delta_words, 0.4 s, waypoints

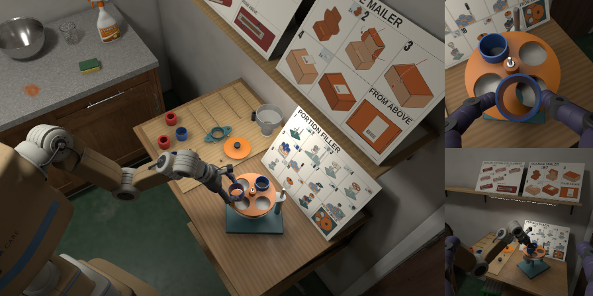R -380 685 180, 61 7 79, 79 -1 -61, 126, tips 0 -74 146, 0 74 147. L 41 1059 570, 62 78 6, 9 1 -100, 45, tips 0 31 145, 0 -31 146. Base. Camera 1289, 0 82 57, 100 0 0

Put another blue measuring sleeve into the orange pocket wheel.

R right 0 tipaway 0 L right 19 down 13 near 18 cw 3 close 15t500473491i500539484 B500500500
